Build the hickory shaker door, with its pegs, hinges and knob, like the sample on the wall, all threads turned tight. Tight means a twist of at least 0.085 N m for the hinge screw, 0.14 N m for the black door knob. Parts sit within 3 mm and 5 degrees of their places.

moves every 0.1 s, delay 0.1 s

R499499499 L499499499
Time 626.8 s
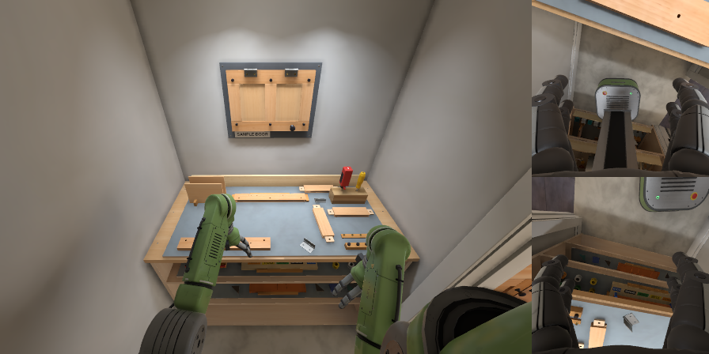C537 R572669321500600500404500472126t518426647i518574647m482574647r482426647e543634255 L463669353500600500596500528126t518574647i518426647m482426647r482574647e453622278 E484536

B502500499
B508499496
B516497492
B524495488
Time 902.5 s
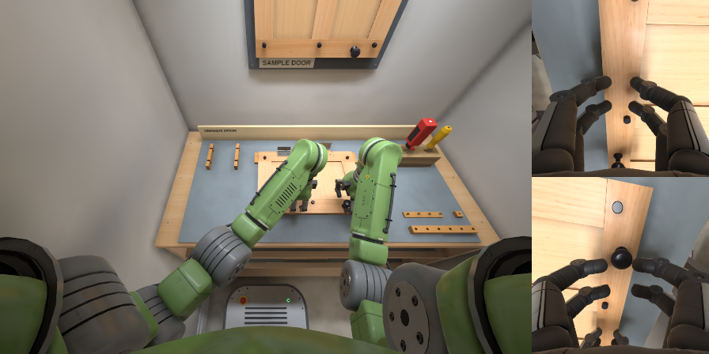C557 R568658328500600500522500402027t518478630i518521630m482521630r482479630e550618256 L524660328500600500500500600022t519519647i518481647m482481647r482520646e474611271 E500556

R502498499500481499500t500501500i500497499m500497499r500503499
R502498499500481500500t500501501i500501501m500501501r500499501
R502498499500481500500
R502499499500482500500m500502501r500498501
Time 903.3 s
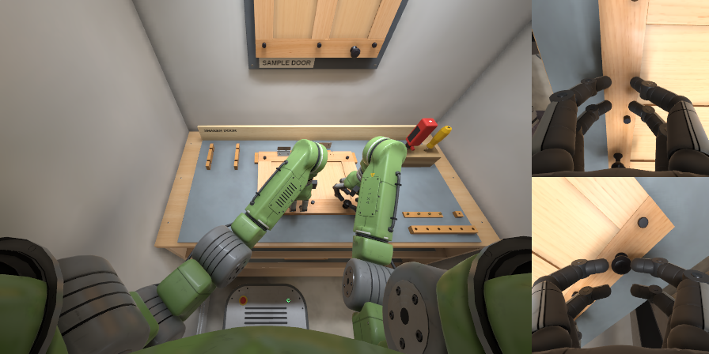C557 R571657328500600500571500430023t518480631i518519631m482520631r482480631e550614256 L524660328500600500500500600022t519519647i518481647m482481647r482520646e474611271 E500556

R500504499500491500500
R500507499500496500500
hold
R500501499
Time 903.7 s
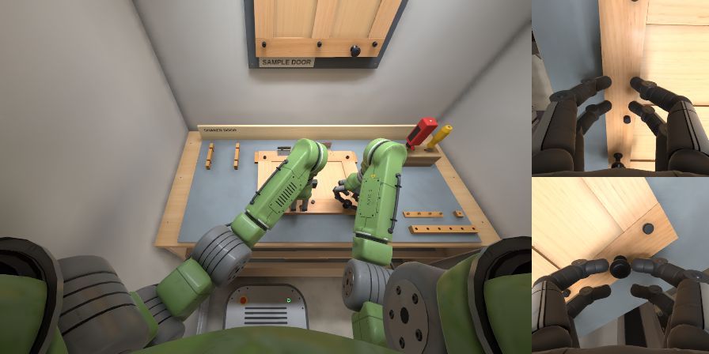C557 R571659328500600500579500439023t518480631i518519631m482520631r482480631e550615256 L524660328500600500500500600022t518519647i518481647m482481647r482520646e474611271 E500556

hold
hold
R498503499 L504506499
R498507500 L508512499
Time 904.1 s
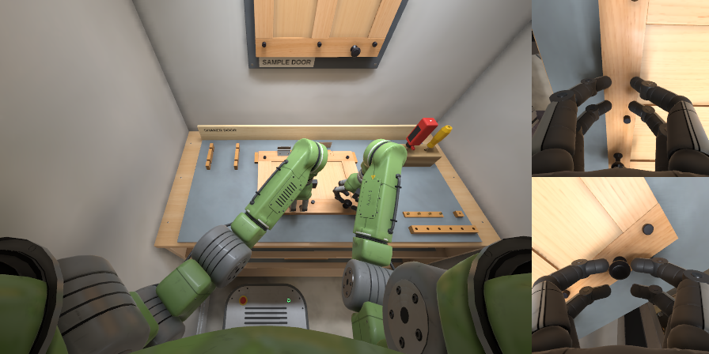C557 R571659328500600500579500438023t518480631i518519631m482520631r482480631e550616256 L524660328500600500500500600022t519519647i518481647m482481647r482520646e474611271 E500556

R499509500 L507512500
R499508500t500503500i500497500m500497500r500503500 L505509500
R498505499t500505500i500495500m500495500r500505500 L502508499
R498501499500499500500t500505500m500495500r500505500 L500506498
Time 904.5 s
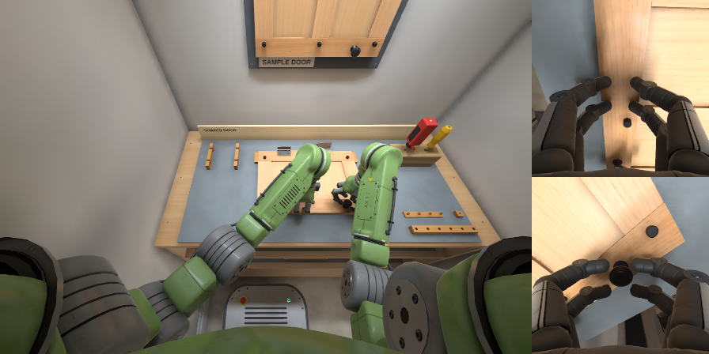C557 R571663328500600500579500438020t518482631i518518631m482519631r482481631e550618255 L527665328500600500500500600022t518519647i518481647m482481647r482520646e475613272 E500556

Rt500504500i500495500m500495500r500505500 L499504498
Rt500503500i500495500m500495500r500505500
Rt500503500i500495500m500495500r500505500
Rt500503500i500495500m500495500r500505500
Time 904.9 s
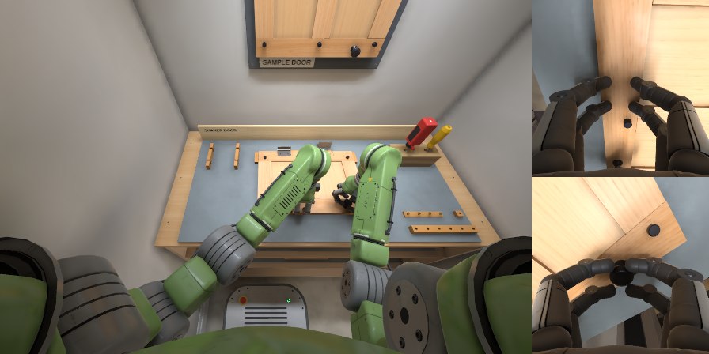C557 R571663328500600500579500439010t518487631i518513631m482513631r482487631e550618256 L528665328500600500500500600022t519520646i518481646m482481646r482520646e476613272 E500556

Rt500504500i500495500m500495500r500505500
Rt500504500i500494500m500495500r500505500 Li500499501
Rt500504500i500494499m500494499r500505500 Lm500499501r500500501
Rt500504500i500493499m500493499
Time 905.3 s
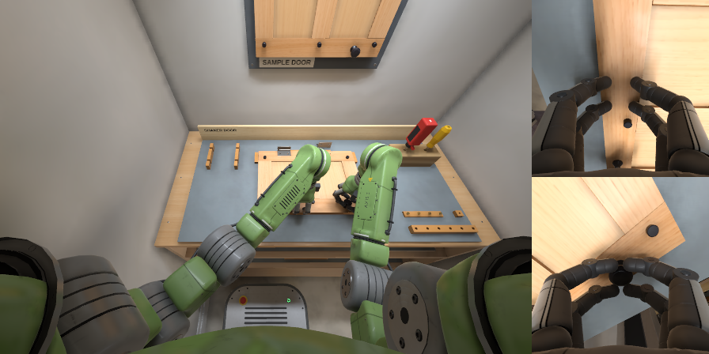C557 R571663328500600500579500439004t518491631i518511632m482510632r482491632e550618256 L527665329500600500500500600022t519519646i518481646m482481646r482520646e476613272 E500556

Rt500505500i500493498r500505499 Li500498501
R499502500500504500500t500502498i500493496m500494496r500506496
R499503500500523500500t500505496i500489493m500489493r500510494 Lm500498500
R499503500499544500500t500507494i500486491m500486491r500513492
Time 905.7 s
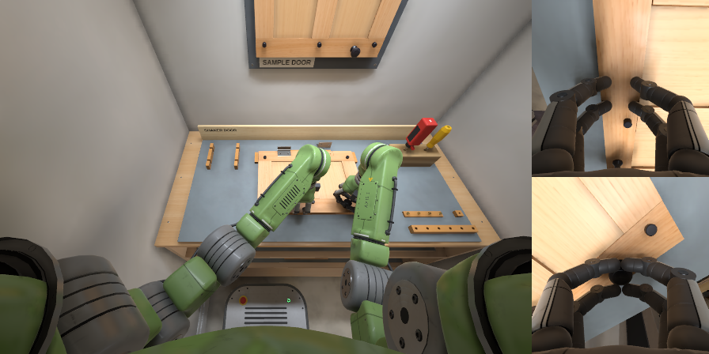C557 R571663328500600501575500434000t519493631i518508632m482508631r482493631e551618256 L527665329500600500500500600022t519520646i518481647m482481647r482519647e476613272 E500556

R499502500499554500500i500487493r500512493
R499502500500556500500t500507496
R499502500500556500500e500506500
R499502500500557500500 Li500498501m500499501
